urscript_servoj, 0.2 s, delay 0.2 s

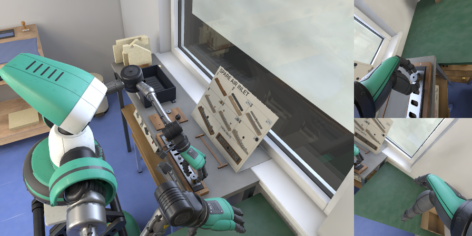R joints -55 82 119 102 96 -108 6, 329 -498 333, 0 0 -100, 100 0 0, 96, tips 15 -12 123, 21 106 124, 4 106 125, -13 107 122, -28 104 102. L joints 108 12 -99 99 73 -51 42, 450 -163 54, 1 0 -100, -59 80 0, 31, tips 15 -24 125, 23 -70 125, 6 -70 125, -10 -40 65, -21 -39 59. Torso joints 216. Base. Camera 123 -771 981, 29 69 -67, 92 -39 0
servoj([-0.9648, 1.4299, 2.0851, 1.7878, 1.6697, -1.8764, 0.0989]) # right
rq_move(0) # right
set_thumb([0.015, -0.012, 0.123]) # right
set_index([0.021, 0.106, 0.124]) # right
set_middle([0.004, 0.106, 0.125]) # right
set_ring([-0.013, 0.107, 0.122]) # right
set_little([-0.028, 0.104, 0.102]) # right
servoj([1.8847, 0.2062, -1.7301, 1.7200, 1.2790, -0.8981, 0.7324]) # left
rq_move(173) # left
set_thumb([0.015, -0.024, 0.125]) # left
set_index([0.023, -0.070, 0.125]) # left
set_middle([0.006, -0.070, 0.125]) # left
set_ring([-0.010, -0.040, 0.065]) # left
set_little([-0.021, -0.039, 0.059]) # left
set_torso([0.216])
set_base([0.000, 0.000, 0.0000])

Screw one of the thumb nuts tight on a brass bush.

servoj([-0.9657, 1.4297, 2.0837, 1.7887, 1.6695, -1.8744, 0.0991]) # right
servoj([1.9000, -0.0291, -1.7194, 1.6442, 1.0714, -1.4473, 1.6755]) # left
rq_move(172) # left
set_middle([0.006, -0.069, 0.125]) # left
set_ring([-0.010, -0.040, 0.066]) # left
set_little([-0.021, -0.039, 0.060]) # left
